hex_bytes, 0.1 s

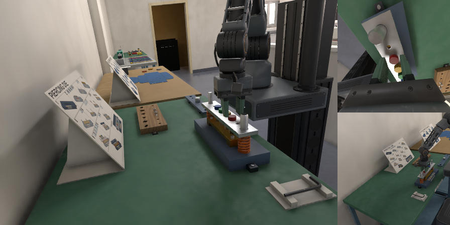R 164 237 605, 0 100 0, -100 0 -2, 31. Base. Camera 371, -4 34 94, 99 11 0

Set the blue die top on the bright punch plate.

75B80F736800800800AC3800800800
